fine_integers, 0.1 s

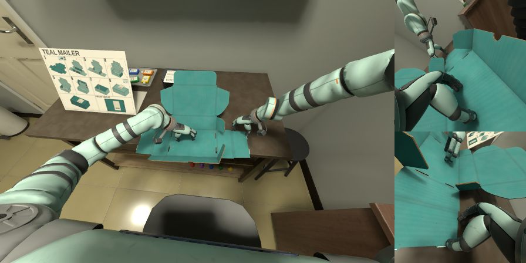R 497 -163 17, -9 -14 -99, 52 84 -17, 44, tips 13 11 104, 16 69 105, 4 67 105. L 430 100 15, 1 -2 -100, -25 97 -2, 55, tips 13 -5 105, 18 -73 106, 4 -73 105. Base. Head 6 50. Camera 129 8 559, 54 7 -84, 10 -99 -1
49697,-16253,1711,-8452,-29688,2532,4430,1275,1118,10430,1642,6884,10539,353,6734,10517,43006,9993,1527,-3954,31115,-302,5518,1266,-510,10466,1785,-7282,10553,355,-7294,10499,0,0,0,1024,8749

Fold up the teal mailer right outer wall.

48888,-16492,2305,-8797,-29451,2544,4419,1284,1109,10430,1819,6727,10546,352,6716,10516,43011,9977,804,-3942,31115,-542,5422,1292,-591,10467,1783,-7266,10554,354,-7307,10580,11,-10,-4,1024,8749
